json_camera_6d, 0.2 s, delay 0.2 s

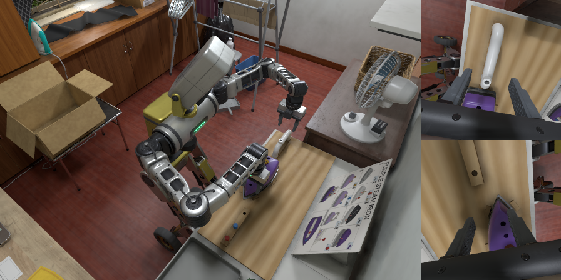R 163 187 1111, 1 68 74, -81 -42 40, 52. L 353 -66 1275, 0 68 73, 81 43 -40, 60. Base. Camera 1065, 0 -68 -74
{"right": {"position": [0.163, 0.187, 1.111], "rotation": [-0.581, 0.603, -0.547, -0.814, -0.422, 0.399], "gripper": 0.052}, "left": {"position": [0.353, -0.066, 1.275], "rotation": [0.584, -0.597, 0.550, 0.812, 0.428, -0.398], "gripper": 0.060}, "base": [0.000, 0.000, 0.000]}

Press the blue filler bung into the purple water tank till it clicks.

{"right": {"position": [0.115, 0.274, 1.070], "rotation": [-0.583, 0.598, -0.550, -0.812, -0.427, 0.397], "gripper": 0.052}, "left": {"position": [0.353, -0.066, 1.275], "rotation": [0.584, -0.597, 0.549, 0.812, 0.428, -0.398], "gripper": 0.060}, "base": [0.000, 0.000, 0.000]}
